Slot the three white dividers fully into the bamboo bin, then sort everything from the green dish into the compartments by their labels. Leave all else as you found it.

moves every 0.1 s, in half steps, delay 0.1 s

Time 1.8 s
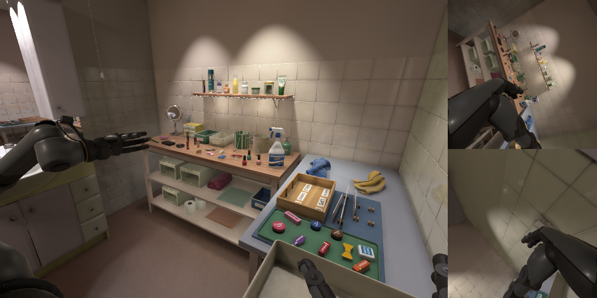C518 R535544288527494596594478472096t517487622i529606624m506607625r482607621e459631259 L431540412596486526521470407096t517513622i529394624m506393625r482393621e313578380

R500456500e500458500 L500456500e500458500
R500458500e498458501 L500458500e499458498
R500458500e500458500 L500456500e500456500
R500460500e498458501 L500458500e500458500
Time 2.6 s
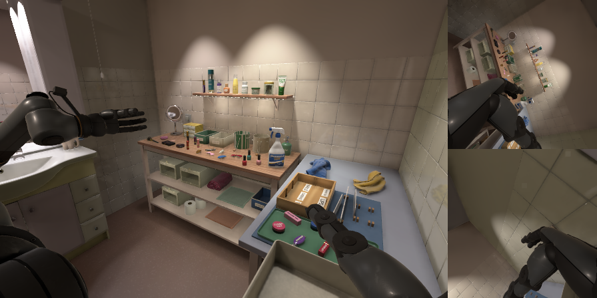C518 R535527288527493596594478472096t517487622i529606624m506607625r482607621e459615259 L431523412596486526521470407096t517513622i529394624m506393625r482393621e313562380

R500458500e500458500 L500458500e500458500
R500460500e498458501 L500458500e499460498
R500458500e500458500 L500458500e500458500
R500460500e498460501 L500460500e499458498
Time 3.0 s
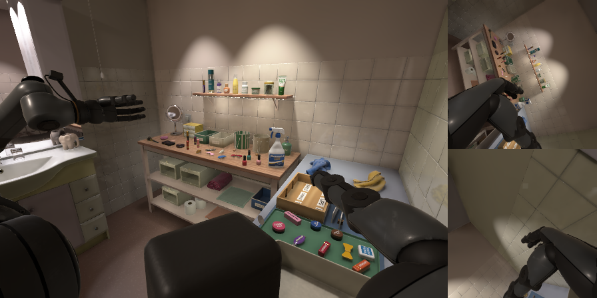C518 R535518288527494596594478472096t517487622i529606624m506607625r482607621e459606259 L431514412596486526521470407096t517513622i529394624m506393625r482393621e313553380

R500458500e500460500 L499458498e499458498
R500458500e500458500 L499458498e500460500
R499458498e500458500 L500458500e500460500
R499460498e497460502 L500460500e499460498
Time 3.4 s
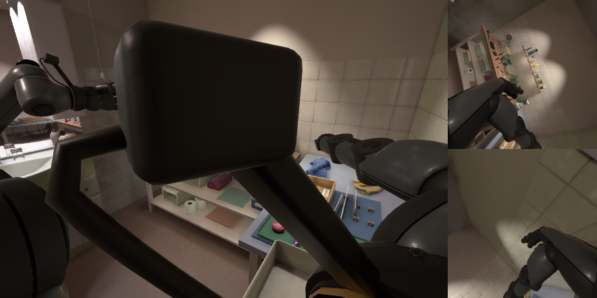C518 R535509288527494596593478472096t517487622i529606624m506607625r482607621e459597259 L431505412596486526521470407096t517513622i529394624m506393625r482393621e313544380

R500464500e493460508 L500464500e498460497
R500472500e487464512 L500472500e496466495
R500480500e490474510 L500482500e498476497
R500488500e498488504 L500490500
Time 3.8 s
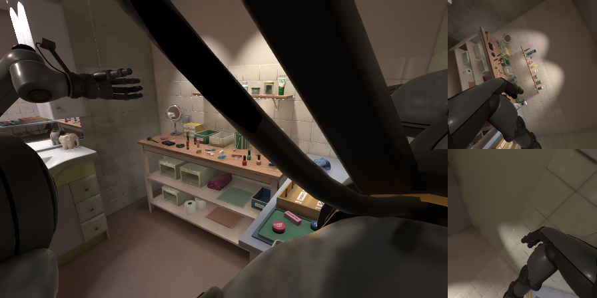C518 R535502288527494596593478472096t517487622i529606624m506607625r482607621e458589260 L431497412596486526521470407096t517513622i529394624m506393625r482393621e313536380

R500496500e502498499
hold
hold
hold
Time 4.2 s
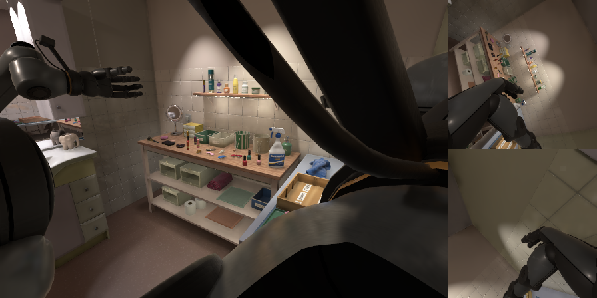C518 R535500288527493596594478472096t517487622i529606624m506607625r482607621e457587261 L431496412596486526521470407096t517513622i529394624m506393625r482393621e313534380

hold
B501500502
B505500510
B511500523
R500500507 L499500506 B518501537
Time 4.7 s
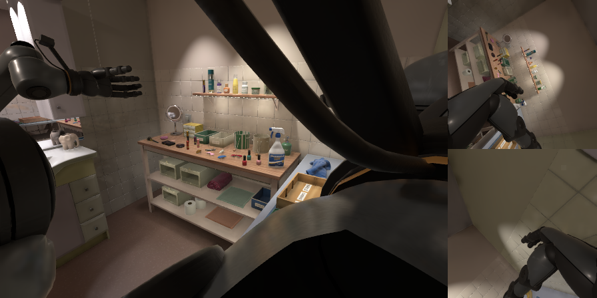C518 R535500291525493596594478474096t517487622i529606623m506607625r482607621e459587264 L429496413595486528523470407096t517513622i529394624m506393625r482393621e311534379

B523501549
B528502558
R499498506 L496502505 B532502564
L497500500 B536502570
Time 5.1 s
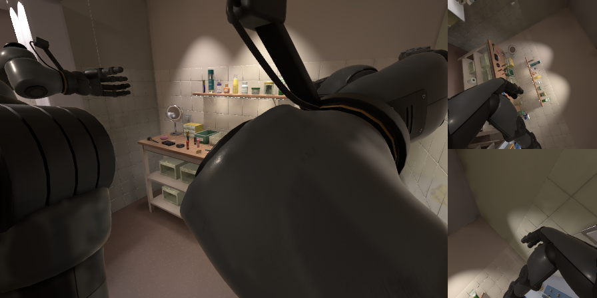C518 R536500318513494599597478486096t517487622i529606623m506607625r482607621e463587279 L415496426591486539534470411096t517513622i529394624m506393625r482393621e303534376

L497500500 B538503574
R500500503 B538503578
B538503577
B537503573
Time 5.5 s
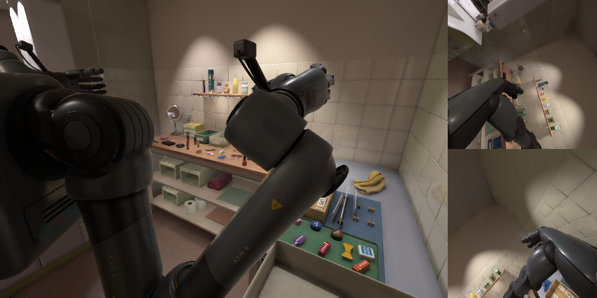C518 R528500370488494599597478511096t517487622i529606623m506607625r482607621e466587317 L383496443578486561555470422096t517513622i529394624m506393625r482393621e285534365

B535502570
B532502564
B528502555
B524501546
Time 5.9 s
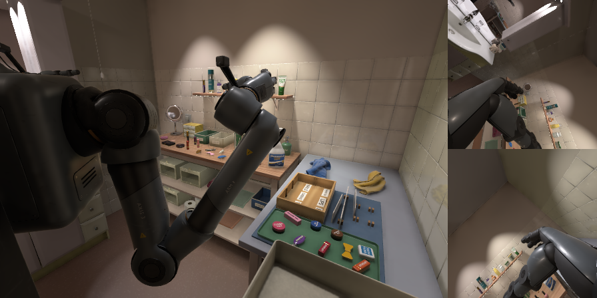C518 R513500405470494595593478528096t517487622i529606623m506607625r482607621e463587338 L357496451566486574568470434096t517513622i529394623m506393625r482393621e277534358

R501498494 L502498496 B518501534
B512501523
L505498496 B505501512
R504500492 L506496495 B508501503
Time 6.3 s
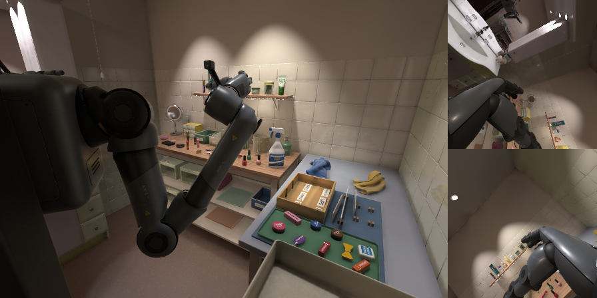C518 R500500425459494591590478539096t517487622i529606623m506607625r482607621e459587354 L340496453557486581576470442096t517513622i529394623m506393625r482393621e271534352

B521501499
B537500499
L493508520 B546500497
B548500497
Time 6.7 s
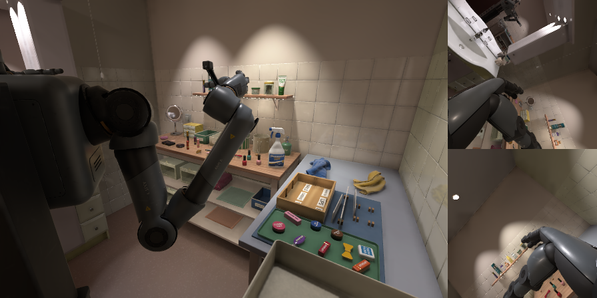C518 R498500433459493591590478539096t517487622i529606623m506607625r482607621e455587366 L338495461556486581576471442096t517513622i529394623m506393625r482393621e267534365

B541500497
B526500498
B509500497
B502500495
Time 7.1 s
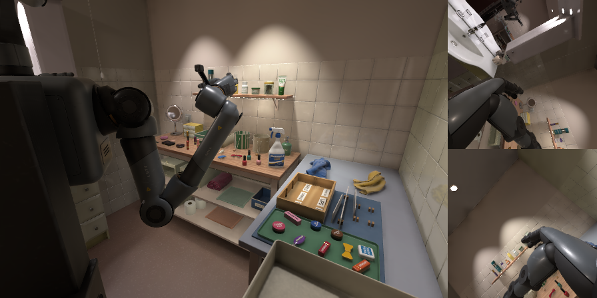C518 R492501451459494591590478539096t517487622i529606623m506607625r482607621e451587378 L333497480557487581576469442096t517513622i529394623m506393625r482393621e264534376

B504500491
B510500485
B515500477
R498502514 B519500469
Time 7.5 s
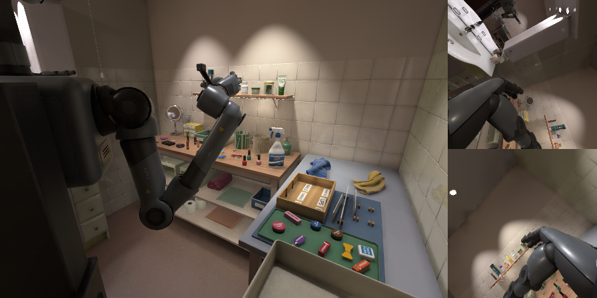C518 R496500446462493592591478535096t517487622i529606623m506607625r482607621e451587378 L337495480560486579574470439096t517513622i529394623m506393625r482393621e264534386

B522499462
R505500494 L506498495 B525499456
B528499451
B531498446
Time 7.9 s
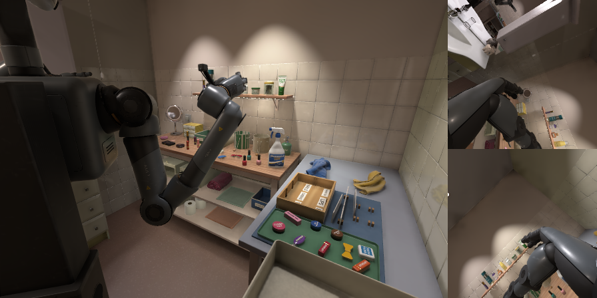C518 R502500445471493596594478527096t517487622i529606623m506607625r482607621e451587380 L347496494567486573568470433096t517513622i529394623m506393625r482393621e265534404

B534498439
B537497435
B540497432
R503500498 L504498499 B543497428
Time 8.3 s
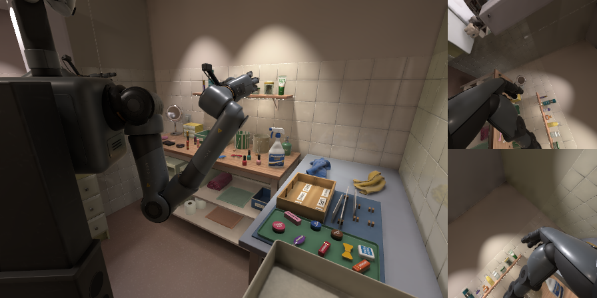C518 R513500438490494599597478508096t517487622i529606623m506607625r482607621e451587385 L371496516580486559553470421096t517513622i529394623m506393625r482393621e275534449

B545496426
B547496421
R501502502 B548496420
B549496420
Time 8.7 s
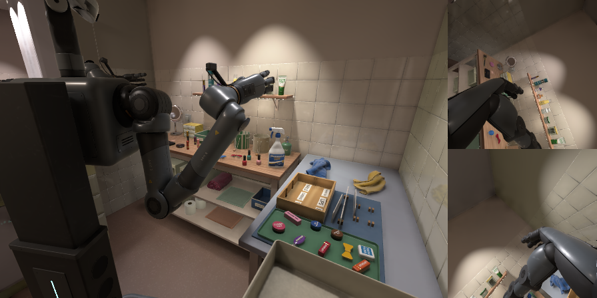C518 R524500428510493599597478489096t517487622i529606623m506607625r482607621e452587388 L400496533590486542537470412096t517513622i529394623m506393625r482393621e289534481

B550495417
R503500498 B551495415
B552495415
B552495417
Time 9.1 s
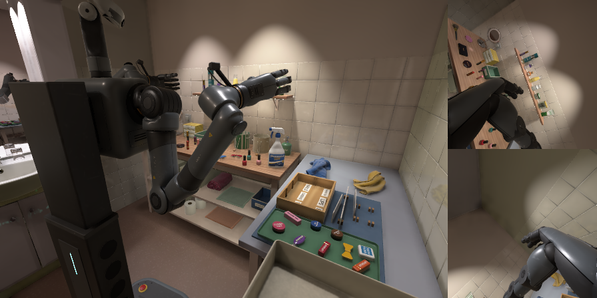C518 R534500414535493594591478465096t517487622i529606623m506607625r482607621e454587393 L440496546597486518513470406096t517513622i529394623m506393625r482393621e320534524

B552495416
B552495417
B551495418
B549495420
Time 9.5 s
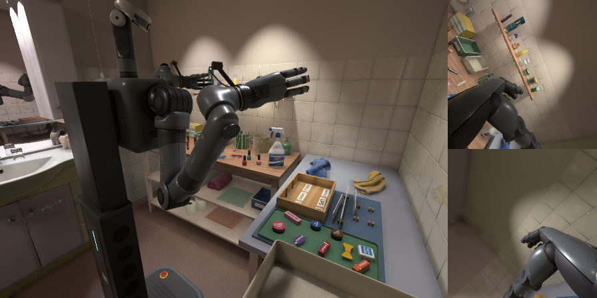C518 R541500395560494580577478440096t517487622i529606623m506607625r482607621e459587398 L489496549598486489486470406096t517513622i529394623m506393625r482393621e374534565

B548495421
B547496424
B546496427
B544496430
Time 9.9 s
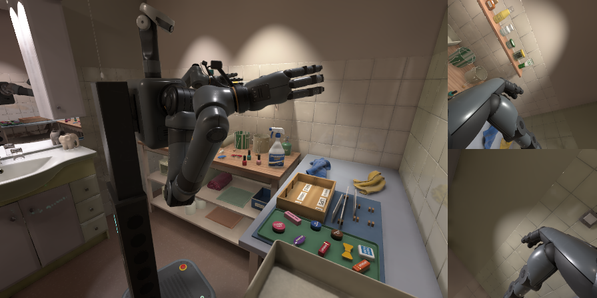C518 R542500380576494565563478425096t517487622i529606623m506607625r482607621e462587400 L525496542594486469466470411096t517513622i529394623m506393625r482393621e408534580

B542496432
B539497438
B536497444
B533497449
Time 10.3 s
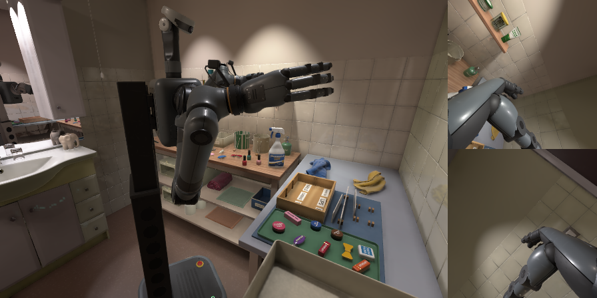C518 R541500365588494547545478414096t517487622i529606623m506607625r482607621e467587402 L558496527585486449448470420096t517513622i529394623m506393625r482393621e452534589

R497500500 B530498454
B527498461
B524498467
R498498501 L497498502 B520499471
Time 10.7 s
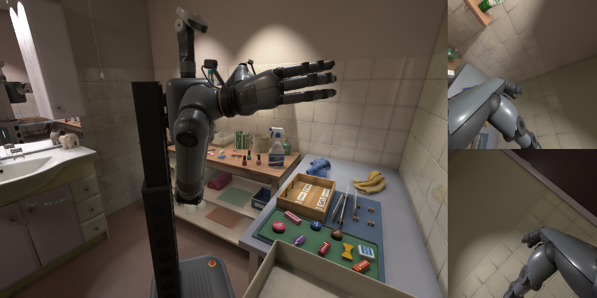C518 R537500354595494532530478407096t517487622i529606623m506607625r482607621e471587403 L582496510575486435435470430096t517513622i529394623m506393625r482393621e492534589

B516499478
B513499482
L494498502 B510499486
R500500500 B506499492
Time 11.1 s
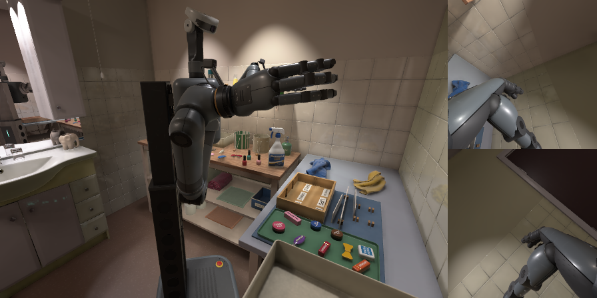C518 R535500349597494525523478405096t517487622i529606623m506607625r482607621e473587403 L591496502570486430430470435096t517513622i529394623m506393625r482393621e505534588

hold
hold
hold
hold
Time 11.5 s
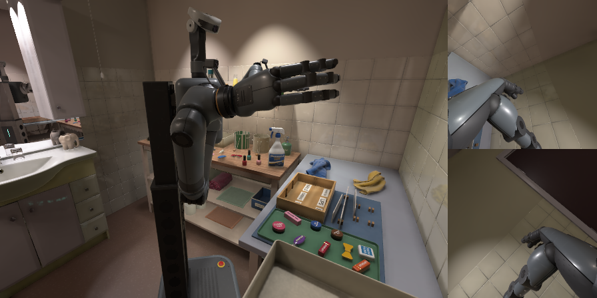C518 R536500349597494524522478405096t517487622i529606623m506607625r482607621e473587403 L592496502570486430430470436096t517513622i529394623m506393625r482393621e505534588

hold
hold
hold
L500500500
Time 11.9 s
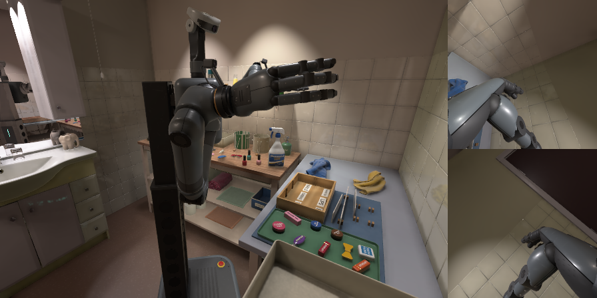C518 R536500349597494524522478405096t517487622i529606623m506607625r482607621e473587403 L592496501570486430429470436096t517513622i529394623m506393625r482393621e505534588

hold
hold
R506492501508494491500t500503501i500497501m500497500r500497500
R514482502517486480500t500508502i499492501m500491500r501491500
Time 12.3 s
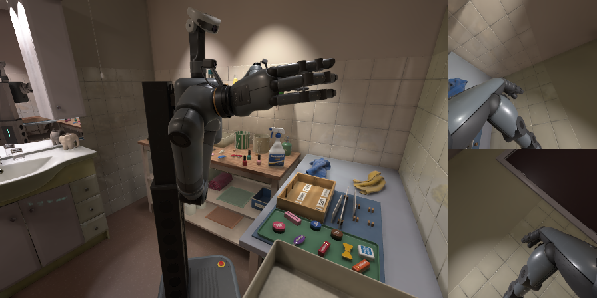C518 R535500349597493524522478405096t517487622i529606624m506607625r482607621e474587403 L592496501570486430429470436096t517513622i529394623m506393625r482393621e506534587

R520472503527476470500t500511501i499489501m500488500r501488500
R525464504537470463500t500511501i499488500m500488500r501489500
R528462501543466458500t500511500i499489500m500488500r501488500
R529462498547462455500t500511500i499488500m500488500r501488500
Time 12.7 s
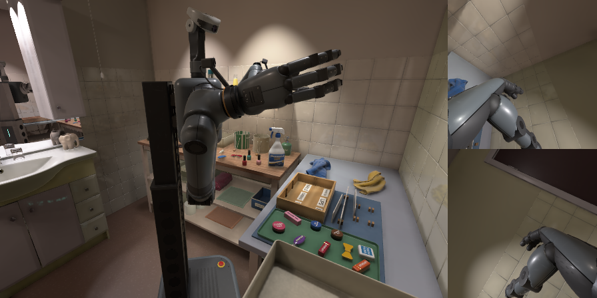C518 R540492350586464536536493407077t517500624i528592625m506593625r483593621e485588402 L592496501570486430429470436096t517513622i529394623m506393625r482393621e506534587

R528464497549458459500t500511500i499488500m500488500r501488500
R530466493550456460500t500511500i499489500m500488500r501488500e572496509
R530472490551456462500t500510500i499488500m500488500r501488500e571492515
R534476489552454466500t500510500i499488500m500488500r501488500e564490519
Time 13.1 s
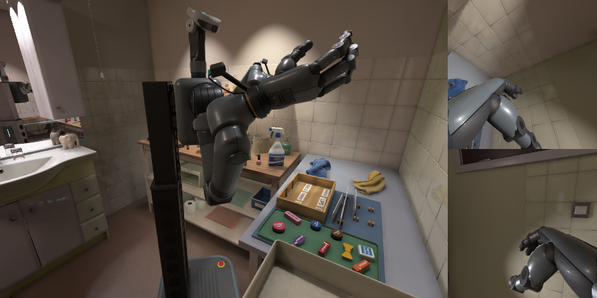C518 R544485349561431539561508421052t517511624i526579625m506580625r484580621e496587403 L592496501570486430429470436096t517513622i529394623m506393625r482393621e506534587

R539480489552454469500t500509500i499488500m500488500r501488500e558488521
R542484489553452471500t500510500i499494500m500489500r501489500e557488523
R546488488554452472500t500511500i499494500m500495500r501494500
R553490488554450475500t500502499i500497499r500497500
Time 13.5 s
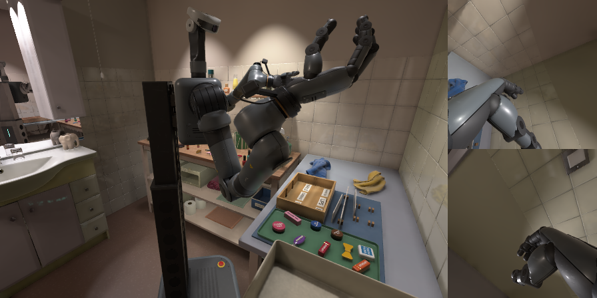C518 R553479346526405519589516457024t517524624i525565625m506564625r486563621e512584409 L592496501570486430429470436096t517513622i529394623m506393625r482393621e506534588

R563496491555448477500t501513496i499489497m500495498
R571500495558444477500t500504500i500498500m500498500
R576502501556444481500t500509498i500497499m500498499e524488522
R578506507554446485500t502518494i499491497m500495498e512492513
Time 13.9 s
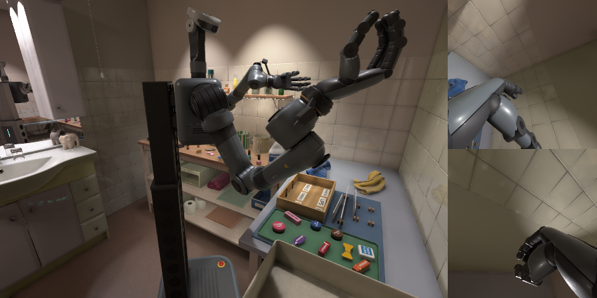C518 R566478343508402484600508501010t517534623i525559624m506561624r486562621e520581415 L592496501570486430429470436096t517513622i529394623m506393625r482393621e506534588

R580508513552448489500t500497501i500502501m500500501e506498508
R584510519552448489500t500503500i500498500m500499500e493504490
R594514529553446491500t499490504i501506502m500503502e478510467
R603520538555442494500t499494502e473510450
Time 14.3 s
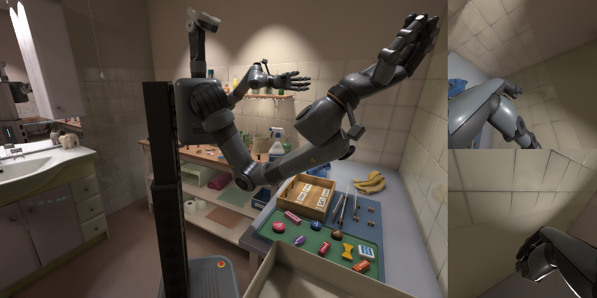C518 R582480345511412454593493535004t518538622i524557624m506559624r486562621e521581415 L592496501570486430429470436096t517513622i529394623m506393625r482393621e506534588

R607524550555440497500e479506446
R608526561554442499500m500501500
R604528569552446503500
R595526574549450506500
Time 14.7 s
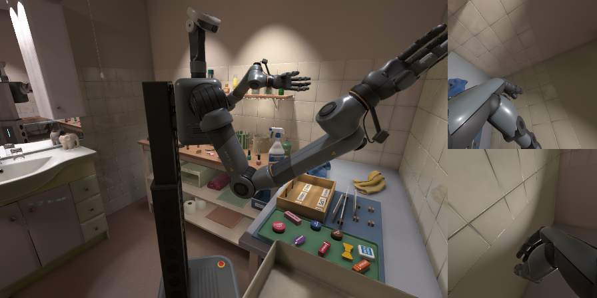C518 R608486356537439430568466565012t517532624i525561625m506561625r486562621e518581405 L592496501570486430429470436096t517513622i529394623m506393625r482393621e506534588

R585528574543456508500
R576528575540460507500
R575532584542460509500
R577534593542458513500
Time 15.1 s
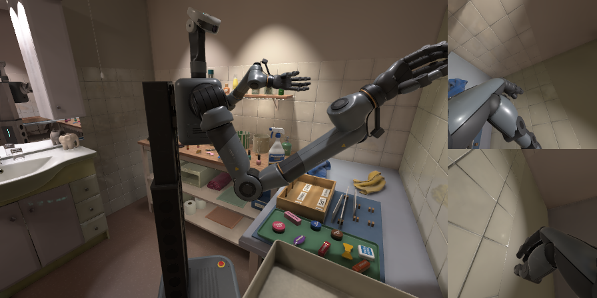C518 R627493373562465430549447569013t517532624i525561625m506561625r486562621e521579398 L592496501570486430429470436096t517513622i529394623m506393625r482393621e506534588

R570536597541462515500
R561538595536466515500
R553538595535468516500
R548538594533470518500
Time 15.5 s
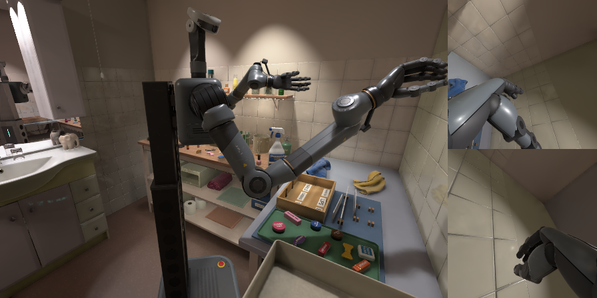C518 R641501392580489441538433564013t517532624i525561625m506561625r486562621e525576397 L592496501570486430429470436096t517513622i529394623m506393625r482393621e506534588

R543540595534472519500
R540544597533474520500
R537552603532476523500
R532556606533476528500
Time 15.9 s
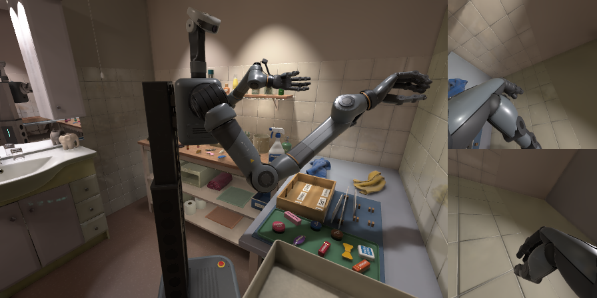C518 R651511413590514459536424553013t517532624i525561625m506561625r486562621e530574402 L592496501570486430429470436096t517513622i529394623m506393625r482393621e506534588

R525558601532480526500e516492531
R517554587528484524500
R508532551516490515500
R502512519
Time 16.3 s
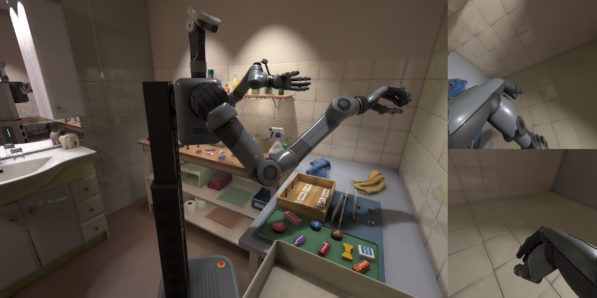C518 R656524435590539478544420541013t517532624i525561625m506561625r486562621e533573410 L592496501570486430429470436096t517513622i529394623m506393625r482393621e506534588

R500500500
hold
hold
hold
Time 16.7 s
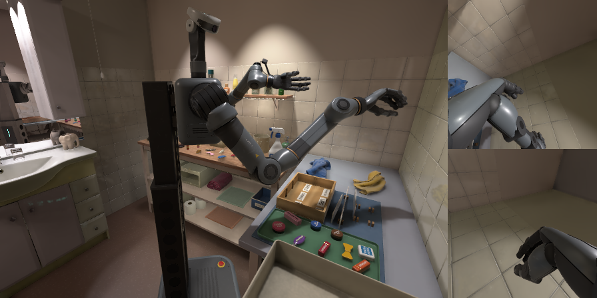C518 R657526437589541481546421540013t517532624i525561625m506561625r486562621e534573410 L592496501570486430429470436096t517513622i529394623m506393625r482393621e506534588

hold
R499498498
hold
hold
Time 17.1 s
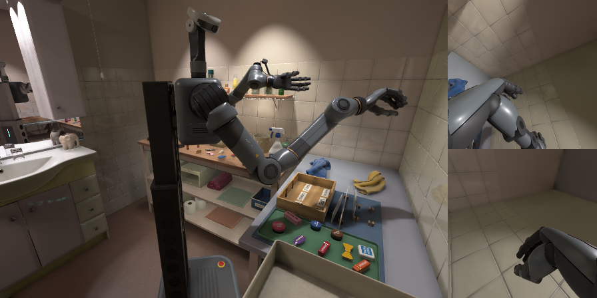C518 R656525437589541481545421540013t517532624i525561625m506561625r486562621e534573410 L592496501570486430429470436096t517513622i529394623m506393625r482393621e506534588

hold
hold
R503530540511496514500e506496498
R507562580523492528500e512490503
R506580595528492534500e514490509
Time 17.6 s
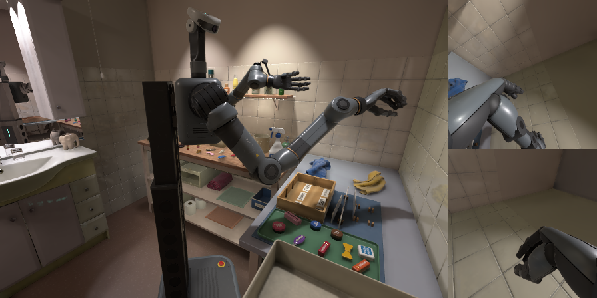C518 R657530443586548485550422537013t517532624i525561625m506561625r486562621e535572410 L592496501570486430429470436096t517513622i529394623m506393625r482393621e506534588

R502588593527494537500e513490510
R495590584525500536500e513490508
R488592571522504536500e512488506
R484598559520510537500e510492513
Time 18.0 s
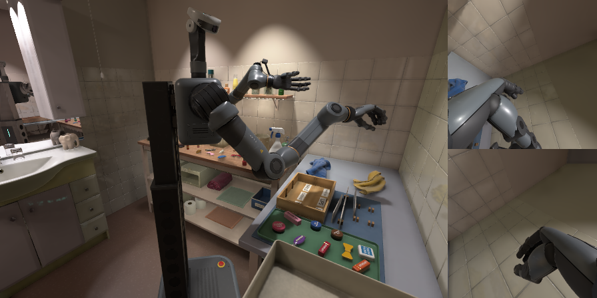C518 R656547461573568497567430525013t517532624i525561625m506561625r486562621e537570412 L592496501570486430429470436096t517513622i529394623m506393625r482393621e506534588

R481604549517516537500e508494517
R479610536515522536500e507494512
R477610520514528535500e509490508
R475616494508540531500e508492504
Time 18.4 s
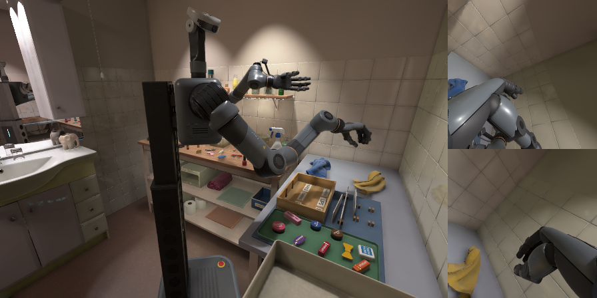C518 R651570472552586500585449509013t517532624i525561625m506561625r486562621e539568415 L592496501570486430429470436096t517513622i529394623m506393625r482393621e506534588

R476614471505548526500e511492504
R479598448502552519500e506494505
R482578439498550511500e505494504
R487552450496538505500e507492500
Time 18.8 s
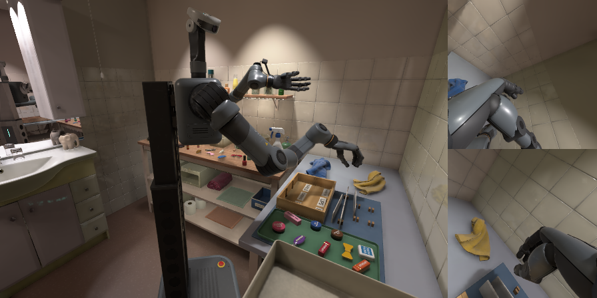C518 R645596464531594488590467472013t517532624i525561625m506561625r486562621e541567416 L592496501570486430429470436096t517513622i529394623m506393625r482393621e506534588

R495528466496524501500e507494500
R500526483
R500538493
R499546498
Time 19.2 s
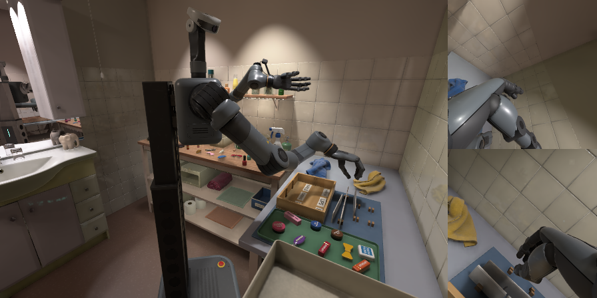C518 R644603457528594481585467460013t517532624i525561625m506561625r486562621e541566416 L592496501570486430429470436096t517513622i529394623m506393625r482393621e506534588

R498544501
R500536503500500500500
R501526502
R500514500
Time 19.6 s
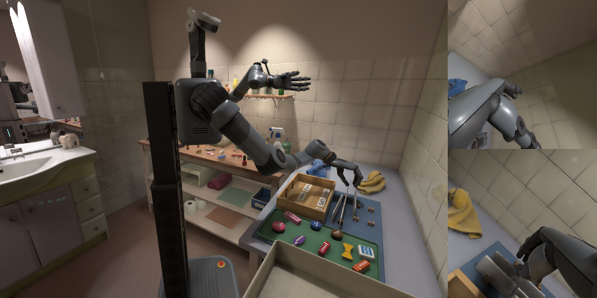C518 R644613457527594481585467460013t517532624i525561625m506561625r486562621e540567418 L592496501570486430429470436096t517513622i529394623m506393625r482393621e506534588

hold
hold
hold
hold
R494500499
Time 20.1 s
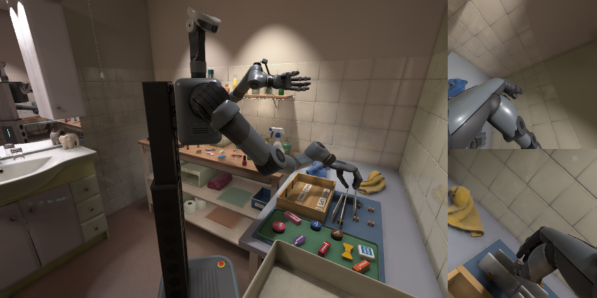C518 R644614457528594481585467460013t517532624i525561625m506561625r486562621e540567418 L592496501570486430429470436096t517513622i529394623m506393625r482393621e506534588

R487500500500502500500
R484502499
R484504499
R492514499
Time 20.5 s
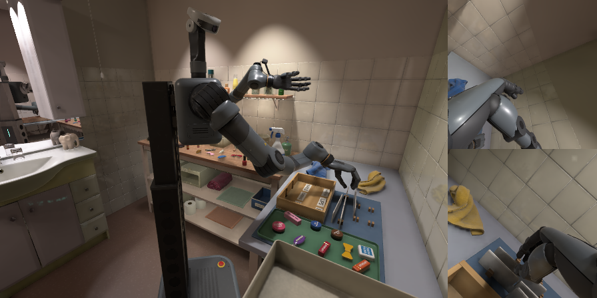C518 R641614457527594481585467459013t517532624i525561625m506561625r486562621e538569417 L592496501570486430429470436096t517513622i529394623m506393625r482393621e506534588

R497520500
R500524500
R500524500
R500524500
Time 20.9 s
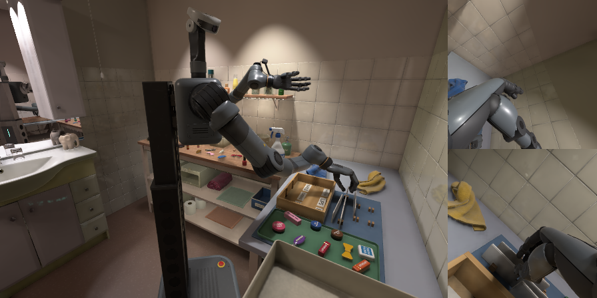C518 R641619457527594481585467459013t517532624i525561625m506561625r486562621e538569418 L592496501570486430429470436096t517513622i529394623m506393625r482393621e506534588

R498522501
R500522500
R500520500
hold
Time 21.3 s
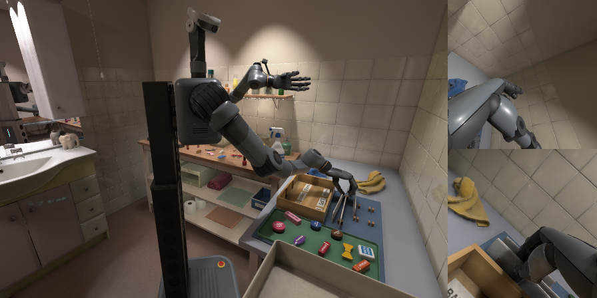C518 R641624457527594481585467459013t517532624i525561625m506561625r486562621e538569420 L592496501570486430429470436096t517513622i529394623m506393625r482393621e506534588

hold
R500500500
Rt500506500i500495500m500495500r501494500
hold
Rt500506500i499494500m500494500r501494500
